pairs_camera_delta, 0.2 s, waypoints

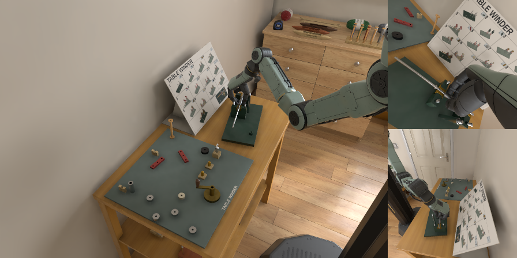R 225 -132 1484, 23 75 62, -93 -1 36, 7, tips 19 42 148, 30 68 150, 7 68 149, -13 52 68. Base. Camera 976, -2 -75 -66

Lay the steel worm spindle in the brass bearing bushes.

position x=+1 y=+2 z=+3 rotation rx=-1.7 ry=-0.3 rz=+0.4 grip=-7 thumb thumb_x=+2 thumb_y=+23 thumb_z=-8 index index_x=-2 index_y=-13 index_z=-5 middle middle_x=-1 middle_y=-12 middle_z=-6 ring ring_x=+0 ring_y=+0 ring_z=+0 | base forward=+0 left=+0 turn_left=+0.0
